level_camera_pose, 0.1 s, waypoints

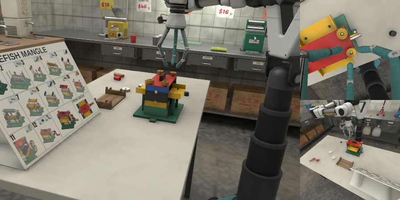R 107 226 1096, -1 100 0, 94 0 34, 39, tips 0 -26 199, 23 13 199, -22 13 200. Base. Camera 413, 2 34 94, 100 -6 0
R527556524499600500594500534039t500500500i500500500m500500500 B500500500

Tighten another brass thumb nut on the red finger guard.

R529559523500600500590500544039t500499500
